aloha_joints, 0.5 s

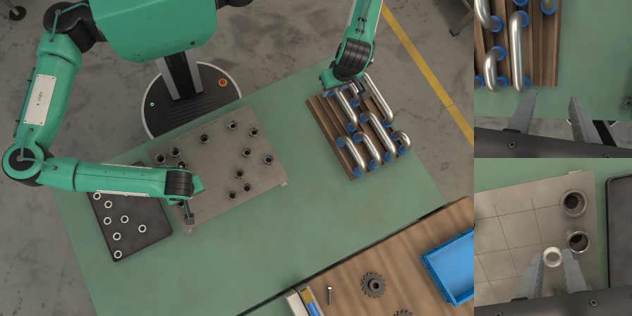R joints 93 28 -99 96 -88 83 -120, 590 -89 977, -1 -1 -100, 14 -99 1, 24. L joints 104 84 -94 121 97 -98 37, 435 442 1077, 0 0 -100, 0 -100 0, 42. Torso joints 660. Base. Camera 784 20 2081, -23 7 -97, 32 95 -1
[1.818, 1.474, -1.639, 2.115, 1.685, -1.710, 0.647, 0.38, 1.629, 0.487, -1.733, 1.679, -1.528, 1.446, -2.096, 0.22, 0.660, 0.000, 0.000, 0.000]

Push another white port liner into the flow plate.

[1.775, 1.474, -1.596, 2.117, 1.682, -1.712, 0.649, 0.38, 1.612, 0.197, -1.716, 1.437, -1.515, 1.446, -2.047, 0.17, 0.662, 0.000, 0.000, 0.000]
